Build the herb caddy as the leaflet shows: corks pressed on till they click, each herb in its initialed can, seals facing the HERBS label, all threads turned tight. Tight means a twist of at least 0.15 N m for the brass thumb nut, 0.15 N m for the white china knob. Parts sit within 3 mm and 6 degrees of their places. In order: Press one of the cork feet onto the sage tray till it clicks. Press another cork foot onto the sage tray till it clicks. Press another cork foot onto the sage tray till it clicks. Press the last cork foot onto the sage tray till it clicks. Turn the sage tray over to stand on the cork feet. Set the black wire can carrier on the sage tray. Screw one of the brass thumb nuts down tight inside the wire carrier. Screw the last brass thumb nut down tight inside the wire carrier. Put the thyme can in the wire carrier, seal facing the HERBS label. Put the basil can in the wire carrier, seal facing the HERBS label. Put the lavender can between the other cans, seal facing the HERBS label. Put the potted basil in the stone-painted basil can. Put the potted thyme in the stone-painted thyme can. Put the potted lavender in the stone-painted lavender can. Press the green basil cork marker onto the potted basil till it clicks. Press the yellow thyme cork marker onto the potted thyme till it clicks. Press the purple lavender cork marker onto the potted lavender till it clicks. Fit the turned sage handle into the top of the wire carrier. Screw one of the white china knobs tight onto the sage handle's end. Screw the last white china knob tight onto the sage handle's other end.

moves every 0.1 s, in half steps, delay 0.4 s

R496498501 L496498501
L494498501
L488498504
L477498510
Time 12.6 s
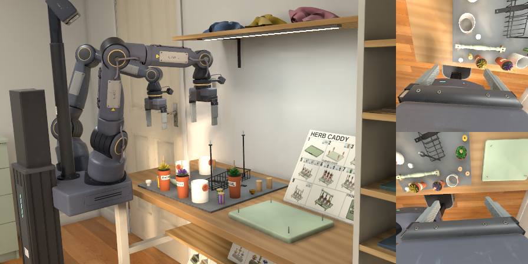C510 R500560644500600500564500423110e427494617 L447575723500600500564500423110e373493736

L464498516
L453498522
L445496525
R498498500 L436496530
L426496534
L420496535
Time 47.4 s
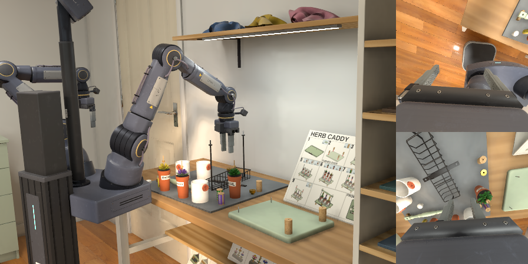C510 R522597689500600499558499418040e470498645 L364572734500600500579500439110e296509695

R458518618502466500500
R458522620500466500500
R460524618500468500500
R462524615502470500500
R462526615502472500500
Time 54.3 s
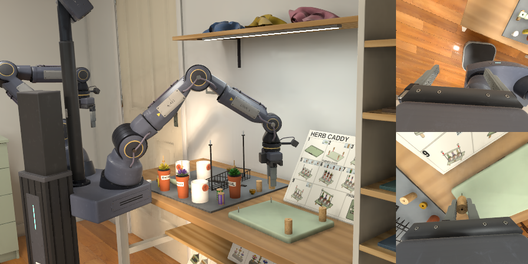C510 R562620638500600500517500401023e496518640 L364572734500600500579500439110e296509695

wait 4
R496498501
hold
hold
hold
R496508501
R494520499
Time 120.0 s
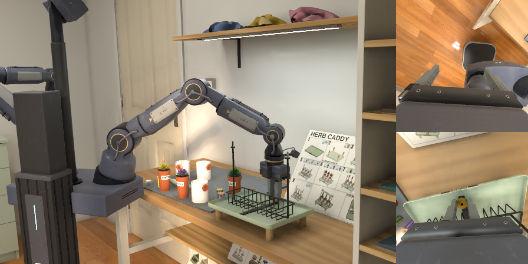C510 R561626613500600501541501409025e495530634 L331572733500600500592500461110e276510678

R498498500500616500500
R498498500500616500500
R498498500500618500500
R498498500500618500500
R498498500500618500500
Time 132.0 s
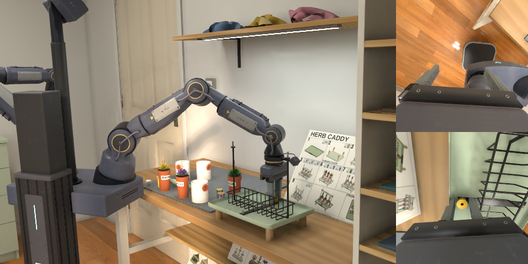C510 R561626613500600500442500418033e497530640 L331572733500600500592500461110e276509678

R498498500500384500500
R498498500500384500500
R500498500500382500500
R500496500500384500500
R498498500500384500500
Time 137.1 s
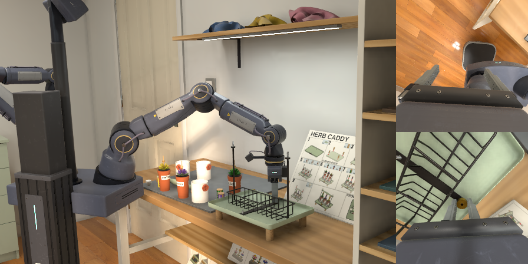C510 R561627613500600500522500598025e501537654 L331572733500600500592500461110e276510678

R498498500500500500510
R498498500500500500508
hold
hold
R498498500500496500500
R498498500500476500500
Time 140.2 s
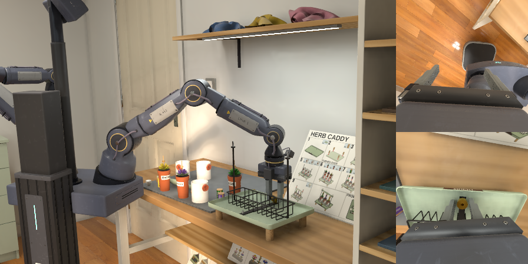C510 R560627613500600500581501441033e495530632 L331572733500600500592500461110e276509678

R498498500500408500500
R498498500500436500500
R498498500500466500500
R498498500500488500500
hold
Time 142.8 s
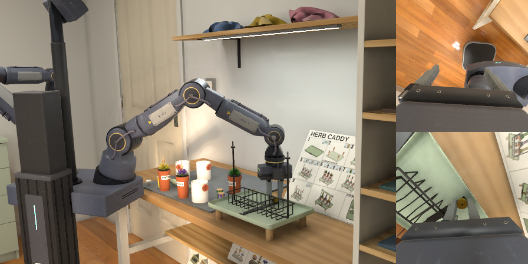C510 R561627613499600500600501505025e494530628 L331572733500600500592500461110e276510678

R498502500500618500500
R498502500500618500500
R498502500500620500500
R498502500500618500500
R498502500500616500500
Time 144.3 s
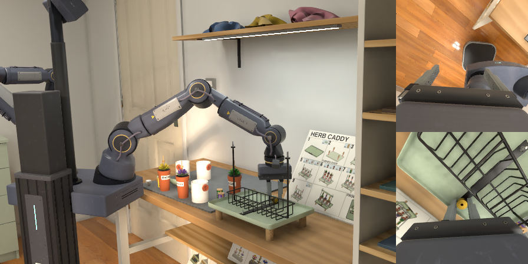C510 R561627613500600500401500511025e499533646 L331572733500600500592500461110e276510678

hold
R498502500
hold
hold
R498502500500500500515
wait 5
R498484498
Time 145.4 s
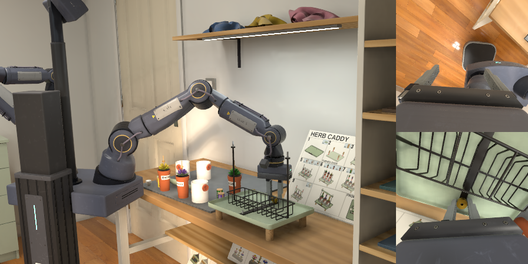C510 R561627613500600500411500545025e499534648 L331572733500600500592500461110e276510678

R498458498
R496440513500488500500
R490442538500464500500
R487456557500442500500
R485476561500430500500
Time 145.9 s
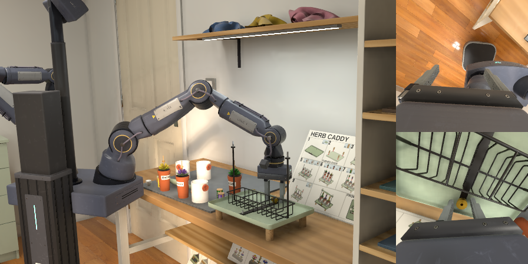C510 R561627613500600500411500545040e499533648 L331572733500600500592500461110e276510678

R485490559500426500500
R486496555500424500500
R488498551500422500500
R487498549500422500500
R487500547500424500500
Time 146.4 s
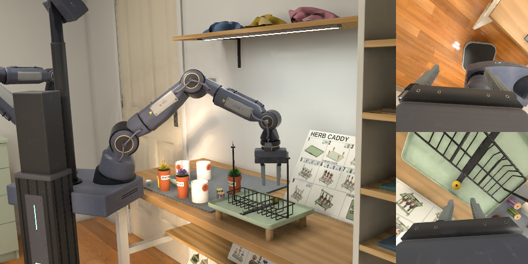C510 R558615624501600500400501508040e492523651 L331572733500600500592500461110e276509678

R487500549500422502500
R489502544500424502500
R487504547500422500500
R487504547500422500500
R487502549500422500500
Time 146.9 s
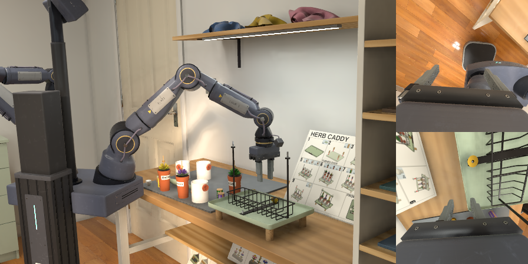C510 R555614638501600500421501439040e488517653 L331572733500600500592500461110e276509678

R489504544500424500500
R487506547500422500500
R487510549500424500500
R488512553500422500500
R486516555500424500500
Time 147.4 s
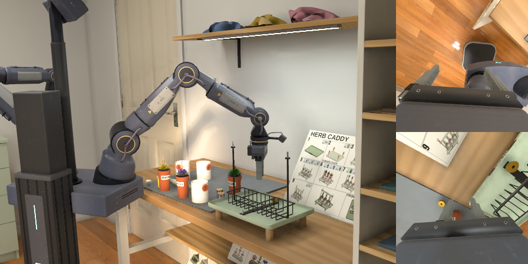C510 R552616651500600500482500402040e486515653 L331572733500600500592500461110e276510678

R485522557500428500500
R488532551500442500500
R491542532500464500500
R494536515500484500500
R497518505
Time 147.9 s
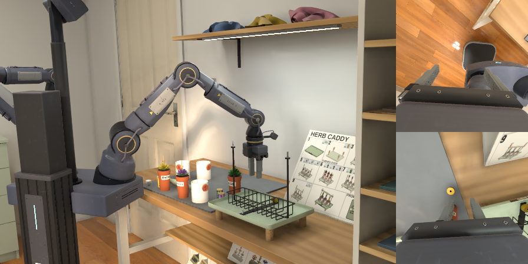C510 R549619665500600500553500415040e486515654 L331572733500600500592500461110e276510678

hold
hold
hold
hold
hold
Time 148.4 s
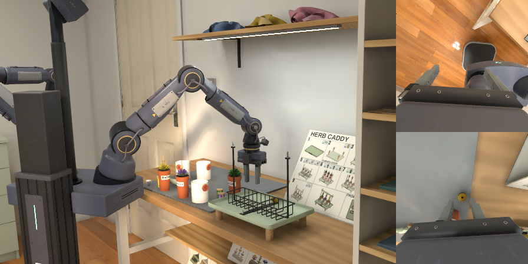C510 R547628673500600499576500435040e489519657 L331572733500600500592500461110e276510678

R499498496
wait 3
R498518498
R500538498502498500500
R500546498
R500540498
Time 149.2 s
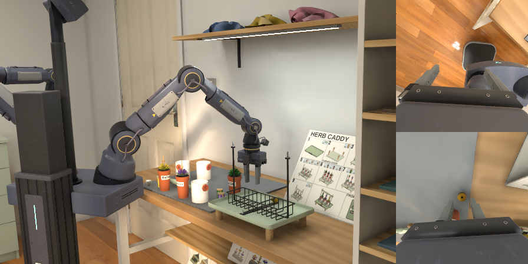C510 R547627672500600500576500435040e489519657 L331572733500600500592500461110e276510678

R498524500
hold
hold
hold
R498498500500500500460
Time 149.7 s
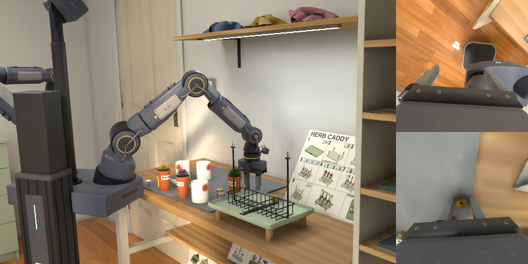C510 R547637672500600500576500436040e493523657 L331572733500600500592500461110e276510678

hold
hold
hold
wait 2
R500484498
R500456498
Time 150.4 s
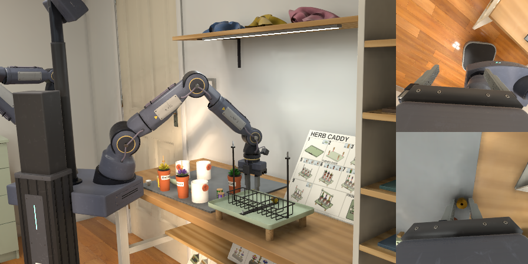C510 R547637672500600500576500436025e493524657 L331572733500600500592500461110e276510678

R497424494
R494396487
R492382473500498500500
R491376455500496500500
R486382437500496500500
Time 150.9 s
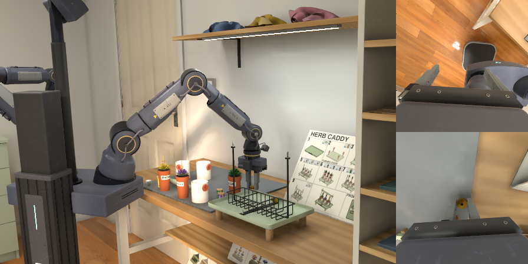C510 R547631672500600500576500436024e492522657 L332572733500600500592500461110e276510678

R484388426500496500500
R481398418498494500500
R480406410498494502500
R478416402500494502500
R479420394500492500500
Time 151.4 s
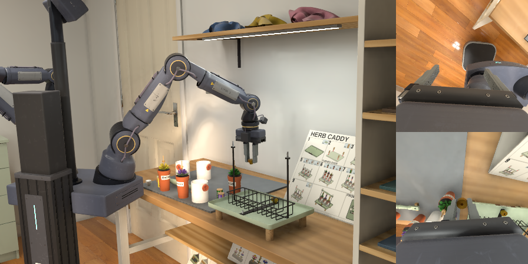C510 R545600661501600501578500438024e478507649 L331572733500600500592500461110e276509678

R476430388500492500500
R476440388500494500500
R475448382500494500500
R473456379498494500500
R472474375498494500500
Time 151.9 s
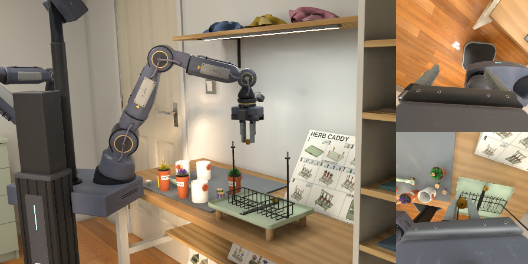C510 R540576634500600500582500443024e465499642 L331572733500600500592500461110e276509678

R474498377500494500500
R480536398500496500500
R486584439
R494618475498498500500
R497632492
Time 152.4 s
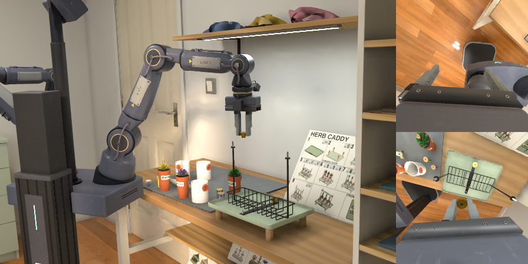C510 R533566601500600500585500448024e463499638 L331572733500600500592500461110e276509678

R500628500
R498624502
R498608502
R498580502
R498550502
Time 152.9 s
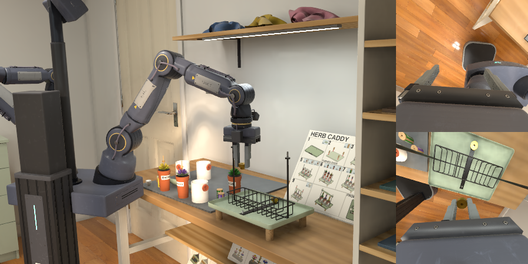C510 R531592589500600500586501450024e472505634 L331572733500600500592500461110e276510678

R498520502
hold
hold
hold
R500498500
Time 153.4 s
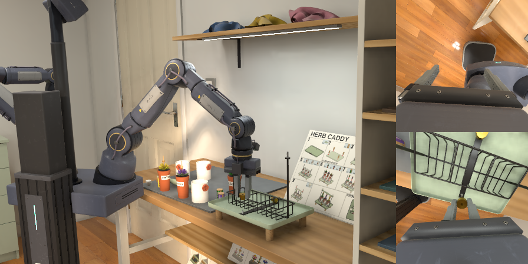C510 R531615589500600500586500450024e481513631 L331572733500600500592500461110e276510678

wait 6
R498498502
hold
hold
hold
R498510498
R496522499
R496526499
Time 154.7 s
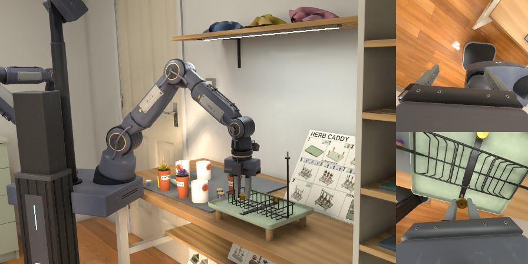C510 R531615590500600500586500450024e481513631 L331572733500600500592500461110e276510678

R496526499
R498526498
R498522500
R498518500
R498516502
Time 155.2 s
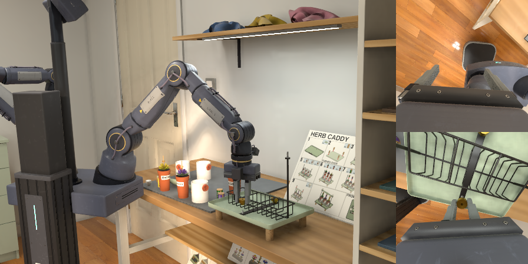C510 R530620589500600500586500450024e482514631 L331572733500600500592500461110e276510678

R500512502
R500510502
hold
hold
hold
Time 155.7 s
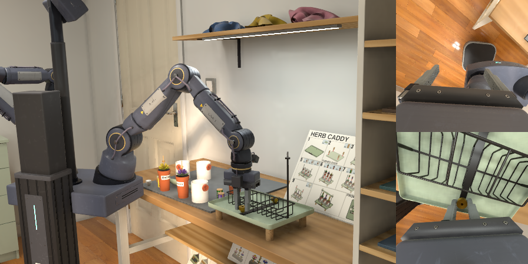C510 R530626589500600500586500450024e484517629 L331572733500600500592500461110e276510678

R498506502500538500500
R498506502500580500500
R498506502500602500500
R498506502500614500500
R498506502500616500500
R498506502500618500500
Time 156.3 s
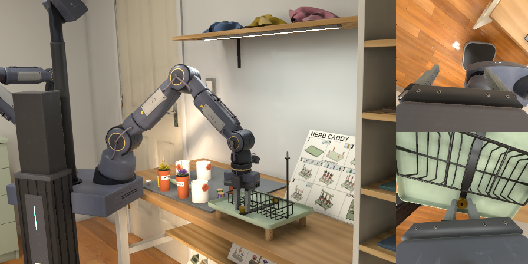C510 R530626589500600500580500440024e485518630 L331572733500600500592500461110e276509678

R498506502500618500500
R500506502500618500500
R500506502500618500500
R500506502500618500500
R500506502500620500500
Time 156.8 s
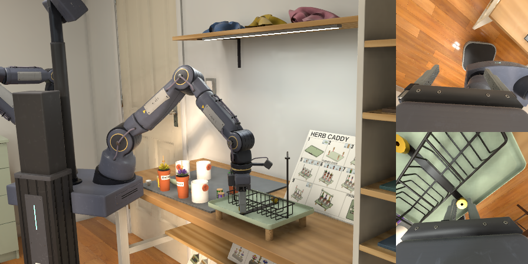C510 R530626589500600500489500401024e488520635 L331572733500600500592500461110e276510678

R500506502500620500500
R500506502500618500500
R500506502500622500500
R500506502500618500500
R500506502500616500500
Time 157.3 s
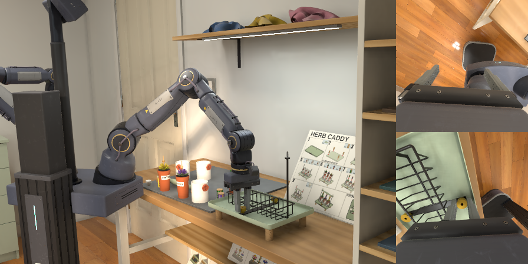C510 R530626589500600500406500465024e492523641 L331572733500600500592500461110e276510678

R500506502500618500500e520530525
R500508502500620500500
R500508500500620500500
R500508500500620500500
R500508500500618500500
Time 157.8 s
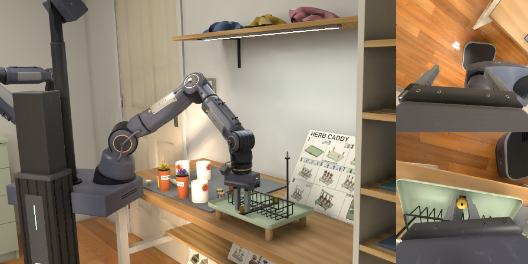C510 R530626589500600500427500568024e496528647 L331572733500600500592500461110e276510678

R500508500500616500500
R500508500500608500500e513530518
R500508500500594500500e513530516
R500508500500558500500
hold
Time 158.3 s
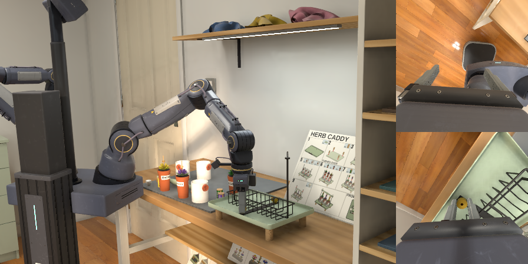C510 R530626589500600500528500596024e500534653 L331572733500600500592500461110e276509678

R500508500500504500500
hold
hold
R500508500500500500510
R500508500500500500508
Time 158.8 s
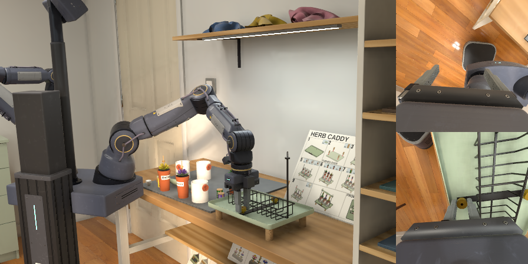C510 R530626589500600500581500559024e502539656 L331572733500600500592500461110e276509678

hold
hold
hold
hold
R498496500500496500500
R498496500500476500500
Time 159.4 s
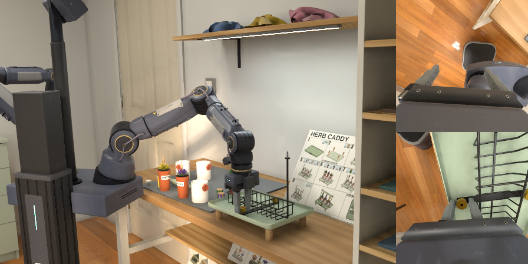C510 R530627589500600500581500558033e502539656 L331572733500600500592500461110e276509678

R498498500500450500500
R498498500500420500500
R500496500500398500500
R498496500500388500500
R498498500500384500500e490478485
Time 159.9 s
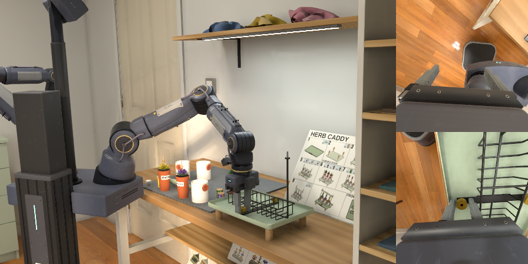C510 R530627589500600500573500568032e502539655 L331572733500600500592500461110e276509678

R498498500500384500500
R500498500500386500500
R498496500502384500500
R498496500500384500500
R498496500500384500500
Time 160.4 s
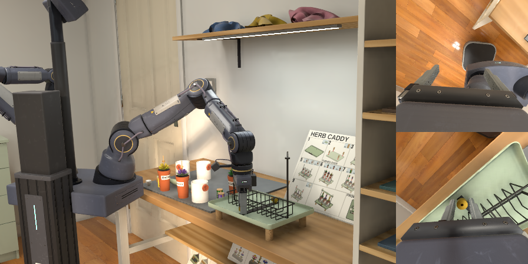C510 R530627589499600500485500599032e499533651 L331572733500600500592500461110e276509678

R498498502500386500500e487484482
R500500500500386500500
R500500500502386500500
R498498500502386500500
R498498500500386500500
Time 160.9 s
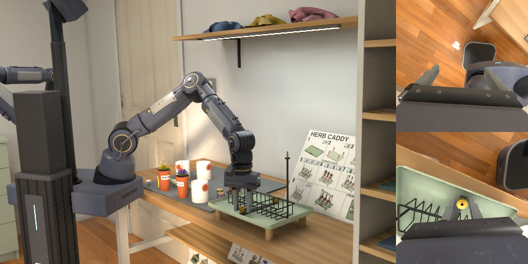C510 R530626589500600500405500533032e495526646 L331572733500600500592500461110e276509678

R498498500500386500500
R500498500500386500500
R498498500500384500500
R498498500500386500500
R498498500500386498500
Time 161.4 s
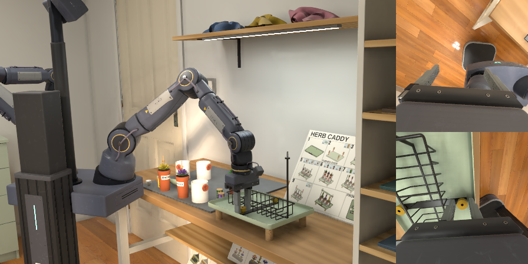C510 R530626589500600500426500433032e491522639 L331572733500600500592500461110e276510678

R498498500500386500500
R498498500500386500500
R500498500500386500500
R498500500500386500500
R500500500500388500500
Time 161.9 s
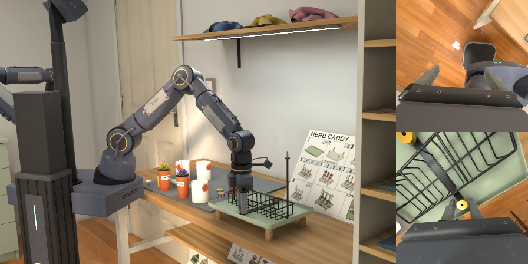C510 R530626589500600500525500403032e487519633 L331572733500600500592500461110e276510678

R498498500500412500500
R498498500500436500500e497498494
R498498502500464500500
hold
hold
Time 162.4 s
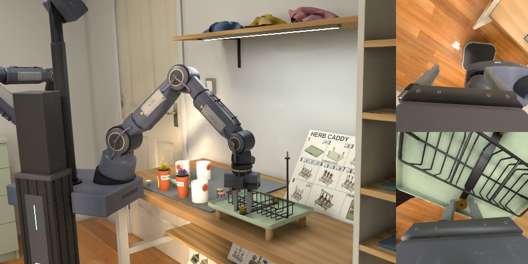C510 R530626589500600500596500473032e484518627 L331572733500600500592500461110e276510678

hold
R498498500500500500467
hold
hold
hold
hold
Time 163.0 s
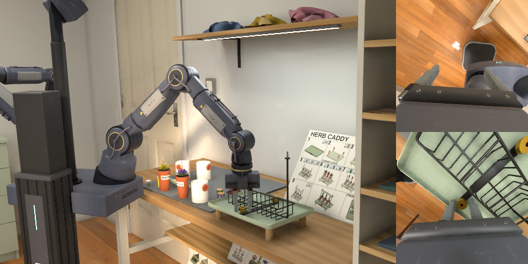C510 R530626589500600500600500495032e483517626 L331572733500600500592500461110e276509678

hold
R500500500500522498500
R500500500500562498500
R500500500500592500500
R500500500500610500500
R500500500500614500500
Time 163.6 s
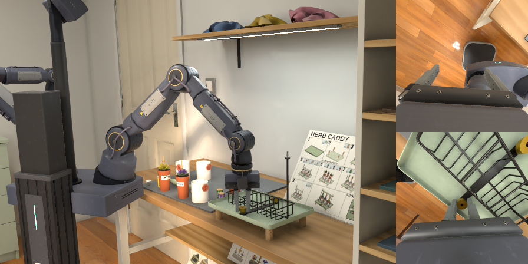C510 R530626589500600500600500493024e483517626 L331572733500600500592500461110e276509678

R500500500500616500500
R500500500500620500500
R500500500500616500500
R498500500500616500500
R498500500500618500500
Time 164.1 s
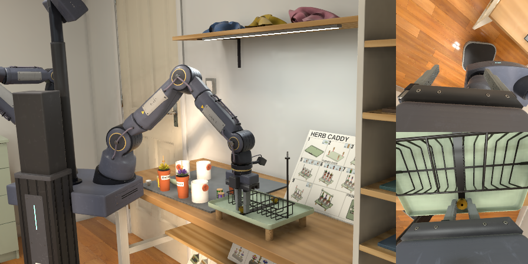C510 R530626589500600500555500416024e486518630 L331572733500600500592500461110e276509678

R498500500500616500500
R498500500500618500500
R498500500500618500500e519518529
R498500502500620500500
R500500502500616500500
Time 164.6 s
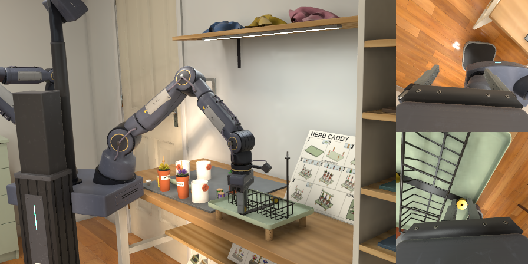C510 R530626589500600500449500414024e489520636 L331572733500600500592500461110e276509678

R500500502500616500500
R500500500500618500500
R500500500500618500500
R500500500500616500500
R500500502500618500500
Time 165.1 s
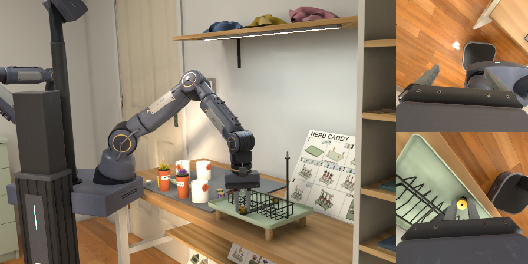C510 R530626589500600500400500507024e494525643 L331572733500600500592500461110e276509678

R500500502500618500500
R500500500500618500500e516530522
R500500500500620500500
R500500500500616500500
R500500500500612500500
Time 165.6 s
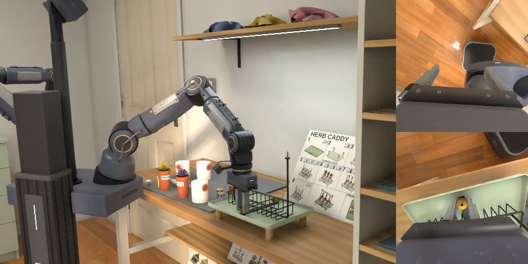C510 R530626589500600500461500592024e497530649 L331572733500600500592500461110e276509678

R500500500500604500500
R500500500500576500500
R498500500500536500500
hold
hold
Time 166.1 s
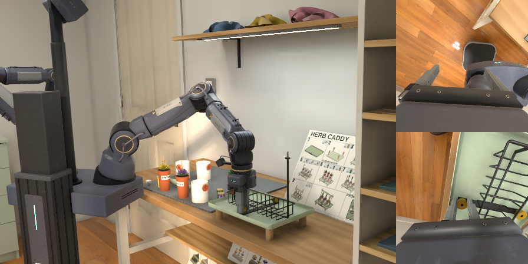C510 R530626589500600500564500577024e501537654 L331572733500600500592500461110e276510678

R498500498500500500510
R498500498500500500508
hold
hold
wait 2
R500498502500496500500
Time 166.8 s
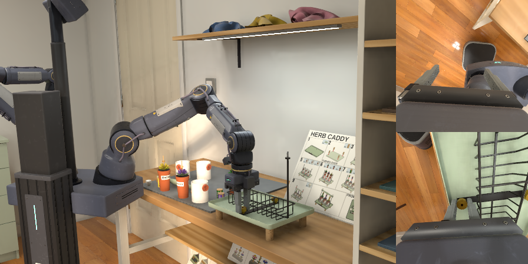C510 R530626589500600500581500559024e501539656 L331572733500600500592500461110e276510678

R500498502500476500500e500498500
R498498500500450500500
R498498498500420500500
R498498500500398500500e492482487
R498498500500390500500
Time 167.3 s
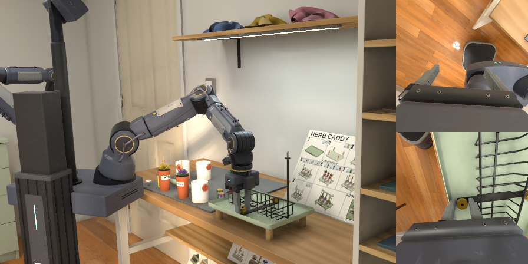C510 R530627589500600500580500560032e501539656 L331572733500600500592500461110e276510678

R498498500500384500500
R500498500502384500500
R500498500502382500500
R498498500500386500500e489480483
R498498500500388498500
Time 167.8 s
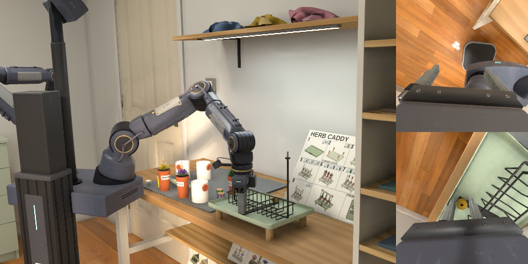C510 R530627589499600500517500599032e500534653 L331572733500600500592500461110e276510678

R498498500500386500500
R498498498500384500500
R500498500500386500500
R498498500500388500500
R498498500500386500500
